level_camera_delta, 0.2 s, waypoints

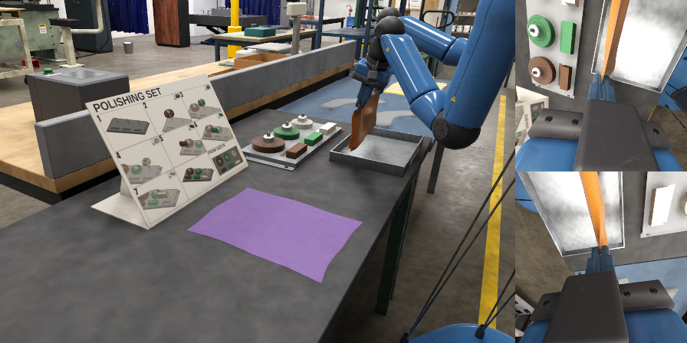R 419 293 1346, 1 100 0, -87 1 49, 4. L 316 294 1166, -13 94 32, 85 28 -45, 3. Base. Camera 487, 1 41 91, 100 -2 0

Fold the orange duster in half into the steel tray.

R501500501500500500496 L500499500500500500502 B500500500
